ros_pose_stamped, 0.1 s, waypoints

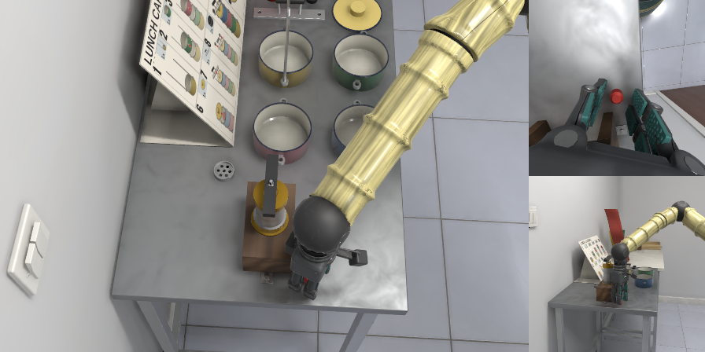R 655 -200 31, 0 0 -100, 36 93 0, 44. Base. Camera 700 206 1157, 5 -47 -88, -99 -12 1
pose: {position: {x: 0.6549, y: -0.1998, z: 0.0306}, orientation: {x: 0.182, y: 0.983, z: 0.000, w: 0.001}}
gripper: {position: 0.0437}
base: {forward: 0.0000, left: 0.0000, turn_left: 0.000}

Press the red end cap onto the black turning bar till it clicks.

pose: {position: {x: 0.6543, y: -0.2007, z: 0.0223}, orientation: {x: 0.185, y: 0.983, z: -0.002, w: 0.003}}
base: {forward: -0.0007, left: 0.0000, turn_left: -0.001}
